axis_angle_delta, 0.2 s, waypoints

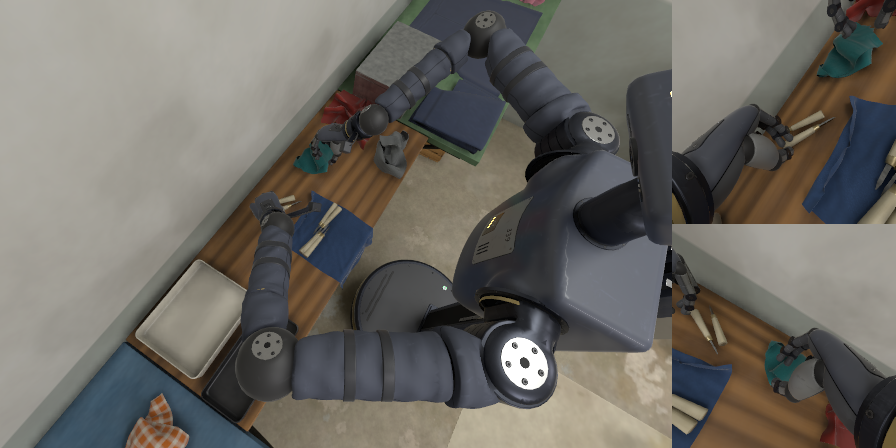R 573 -117 102, 1 17 -99, 100 0 1, 27, tips 15 26 124, 24 68 126, 6 68 125, -10 40 66, -22 39 59. L 604 102 61, 5 -8 -100, -85 52 -8, 5, tips 15 -39 124, 24 -59 125, 6 -58 125, -10 -40 66, -21 -39 59. Base. Camera 311 347 876, 14 -35 -92, -85 -52 7

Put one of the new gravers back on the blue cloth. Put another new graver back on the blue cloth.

right position: 0.0 0.1 0.0; gripper: 2.7; thumb: 0.0 0.1 0.0; index: 0.0 -0.1 0.0; middle: 0.0 0.0 0.0; ring: 0.0 0.0 0.0; little: 0.0 0.0 -0.1
left position: 0.0 0.0 0.0; gripper: 0.4; thumb: 0.1 -0.2 0.0; index: 0.0 0.1 0.0; middle: 0.0 0.1 0.0; ring: 0.0 0.0 -0.1; little: 0.0 -0.1 0.0
base: 0.0 0.0 0.0
